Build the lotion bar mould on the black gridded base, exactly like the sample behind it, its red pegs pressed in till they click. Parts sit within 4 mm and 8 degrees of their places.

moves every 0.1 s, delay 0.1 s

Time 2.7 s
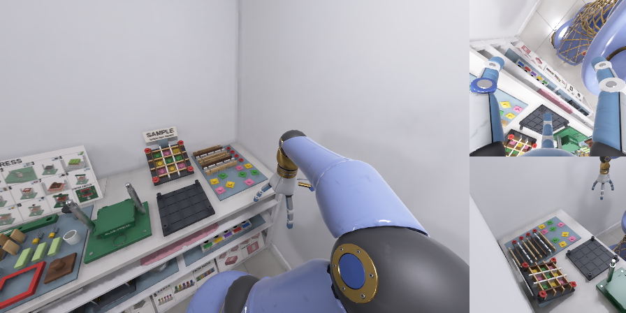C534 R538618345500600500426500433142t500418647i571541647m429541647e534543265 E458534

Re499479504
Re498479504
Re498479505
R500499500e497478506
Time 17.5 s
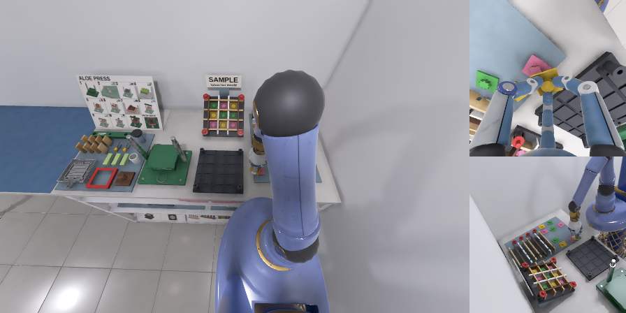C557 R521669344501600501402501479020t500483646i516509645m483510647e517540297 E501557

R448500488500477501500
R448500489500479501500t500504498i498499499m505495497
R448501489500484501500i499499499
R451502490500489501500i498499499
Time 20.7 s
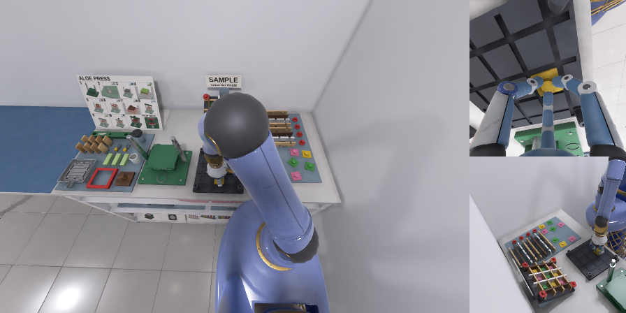C557 R480676333500600500423500436019t500483647i515508645m484510646e500545293 E501557

R500501500
hold
hold
hold
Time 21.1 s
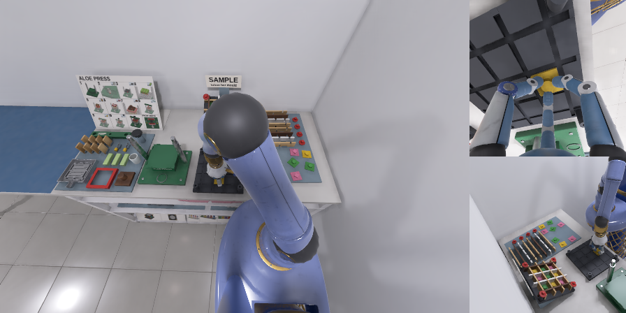C557 R480676333500600500423500436019t500483647i515508645m484510646e500545294 E501557

hold
hold
Ri497499499m505494498
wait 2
R500499500
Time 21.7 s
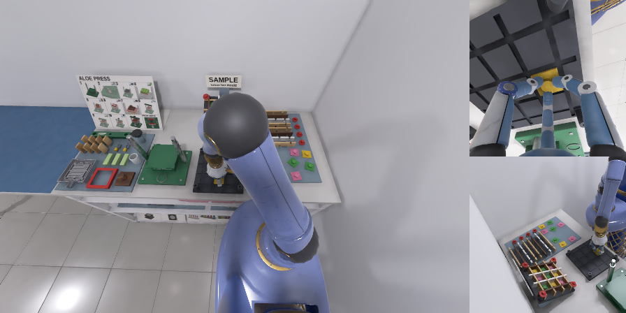C557 R480676333500600500423500436020t500483647i515508645m483510647e500545294 E501557

hold
R500499500500501500500
R500499500500502500500e497501497
R500500500500502500500
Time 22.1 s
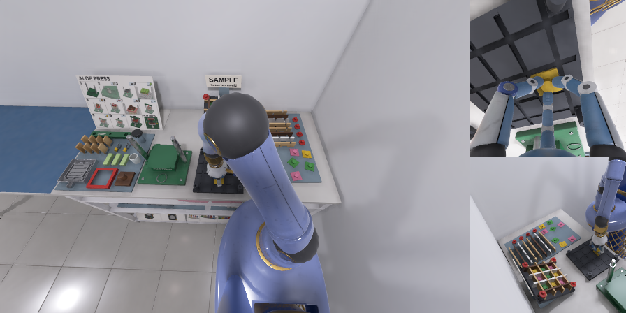C557 R480676333500600500422500437020t500483647i515508645m483510647e500545293 E501557

R500501500
hold
hold
R500500500
hold
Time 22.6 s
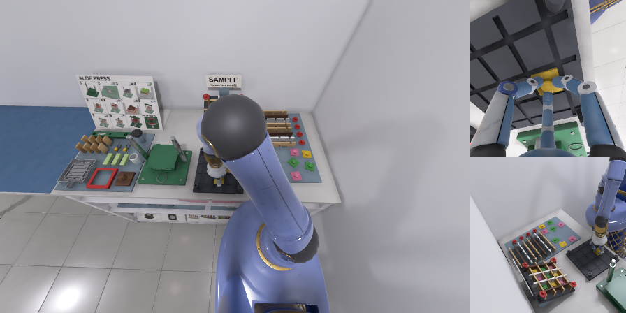C557 R480676333500600500421500438020t500483647i515508645m483510647e499545293 E501557

hold
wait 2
R500499500
hold
R500499500500499500500
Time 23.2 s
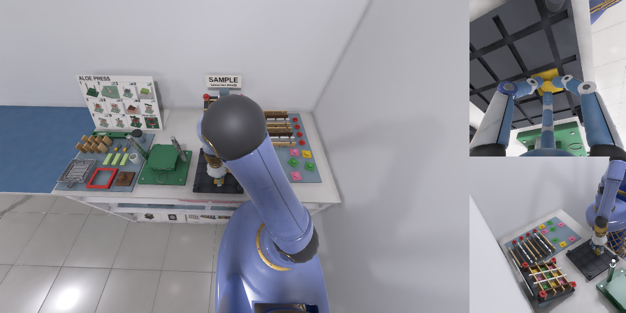C557 R480676333500600500421500438020t500483647i515508645m483510647e499545293 E501557

R500499500500497500500m506495497
R500500500
R500501500
hold
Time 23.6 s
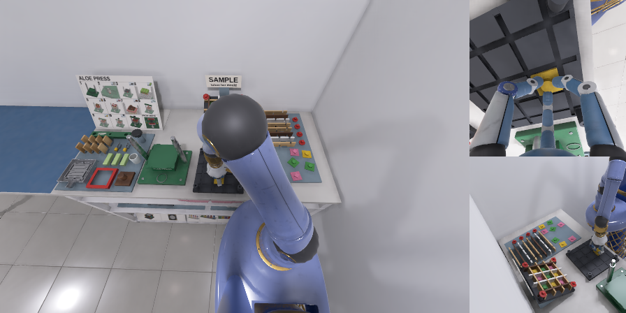C557 R480676333500600500423500436019t500483647i515508645m483510647e499545293 E501557

hold
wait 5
Rt500502499i499499499m503498498
Rt500501500i499500500m501500500
Rt500499500i501501500m499500500
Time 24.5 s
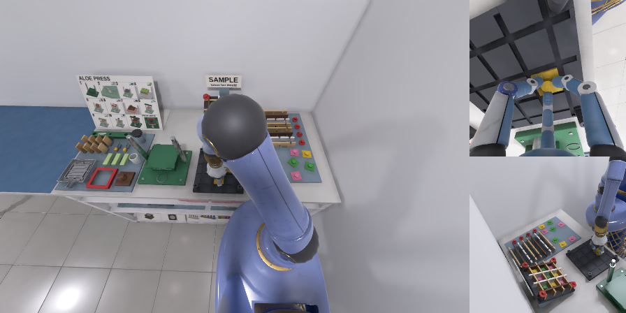C557 R480676333500600500423500436020t500483647i515508645m483510647e499545293 E501557

Rt500498500i502501500m498500500
Rt500498500i502501500m498501500
Rt500497500i503502500m497501500
Rt500495500i504502501m497502500
Ri503502501
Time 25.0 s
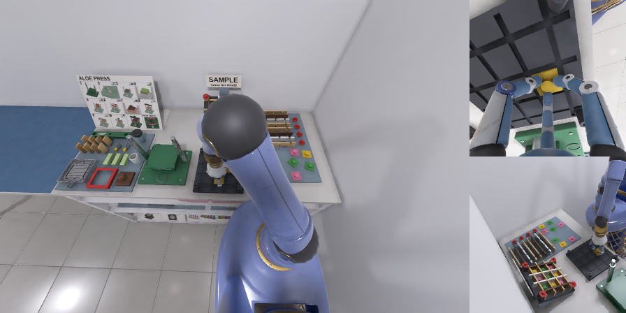C557 R480676333500600500423500436025t500480647i517510645m481511647e499545293 E501557

hold
Ri501501501
R501497500
R501493500
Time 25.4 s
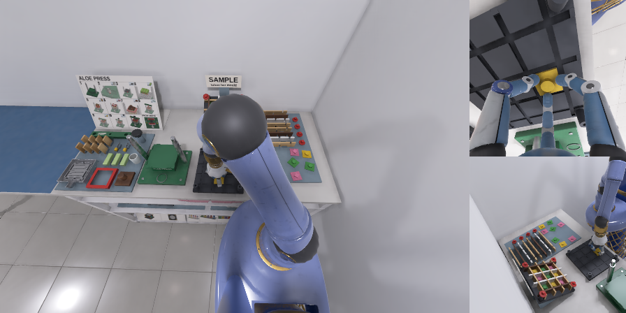C557 R480676333500600500423500436032t500476647i521512646m478513647e499545293 E501557

R506486501
R515480504
R527480507
R538487510500501500500
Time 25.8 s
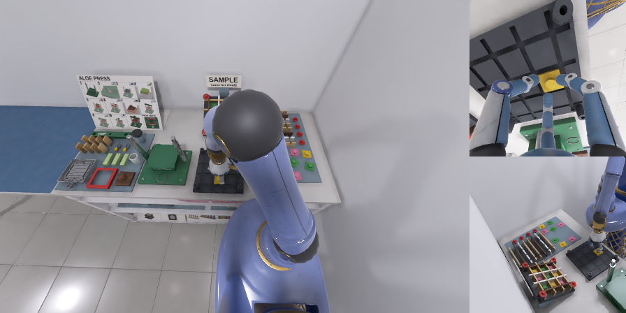C557 R483671334500600500423500436033t500476647i521512647m478513647e504542291 E501557

R546494511
R549498512499502499500
R549500512e514499508
R549500512500502499500
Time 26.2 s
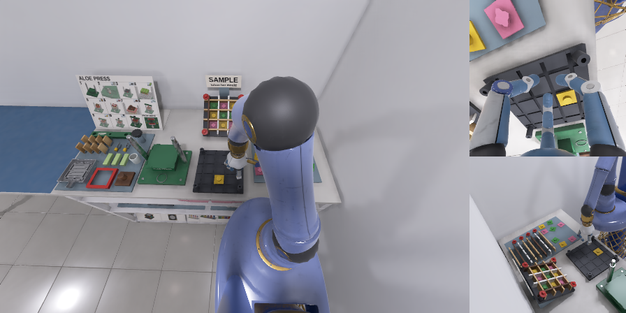C557 R504667339499600500422499438033t500476647i521512647m478513647e514539292 E501557

R548501512
R547503512500501499500
R540507510500501499500
R529511508
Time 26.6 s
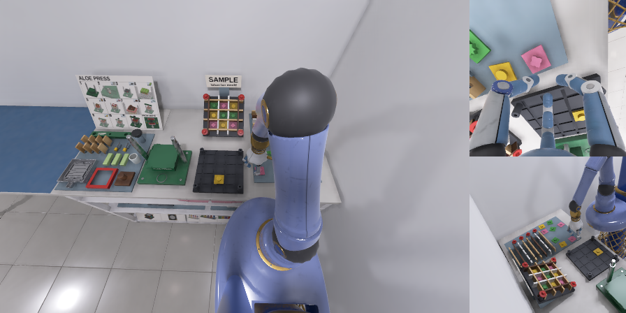C557 R524668344500600499421499439033t500476647i521512647m478513647e521539297 E501557

R518513505
R509512502
R503508500
hold
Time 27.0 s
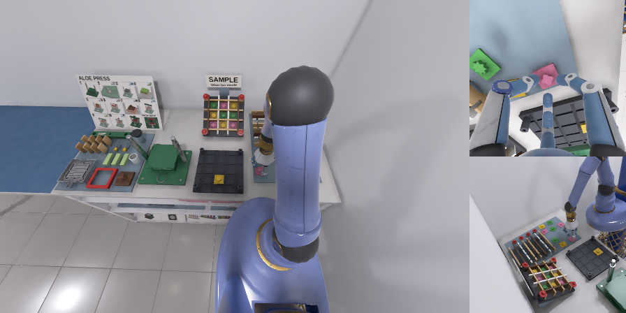C557 R531673346500600500420500440033t500476647i521512647m478513647e524541303 E501557

R500500500
hold
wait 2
R500504500
R500507500
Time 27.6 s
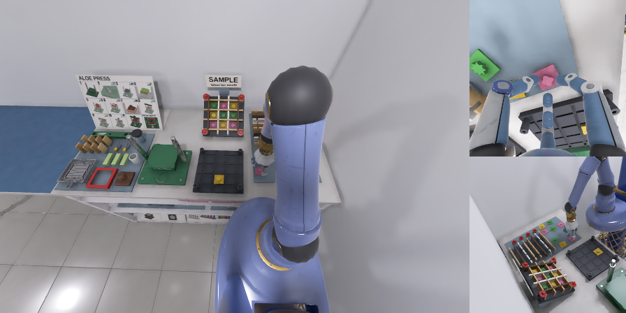C557 R531674346500600500420500439033t500476647i521512647m478513647e524542304 E501557

R501509501
R501510500
R500508500
R500504500
